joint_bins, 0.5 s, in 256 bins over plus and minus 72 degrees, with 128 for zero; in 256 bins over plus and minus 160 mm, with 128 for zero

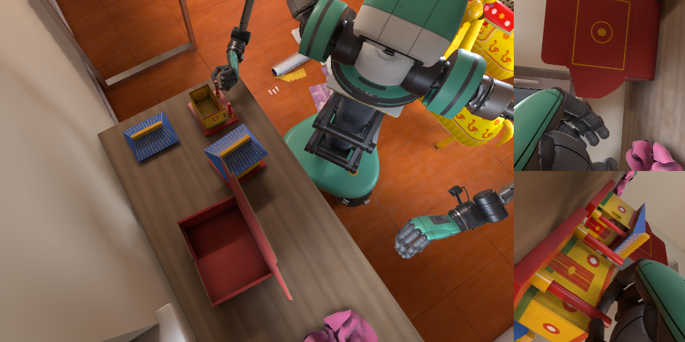R joints 64 132 -121 122 55 63 -79, 272 -508 98, 89 -45 -8, 45 89 -4, 1, tips 19 34 106, 19 55 107, 7 45 63, -10 43 56, -22 42 51. L joints 60 93 -42 122 110 -28 -65, 549 275 238, 71 1 -71, -25 94 -24, 21, tips 15 -29 124, 21 -65 126, 4 -65 125, -13 -65 122, -28 -67 109. Torso joints 156. Base. Camera 832 -30 1135, -30 -16 -94, -47 88 0

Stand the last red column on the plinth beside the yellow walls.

129 127 127 127 128 128 127 0 128 128 128 128 128 128 128 128 128 128 128 128 128 128 128 128 128 128 128 128 128 128 55 128 128 128 128 128 128 128 128 128 128 128 128 128 128 128 128 128 128 128
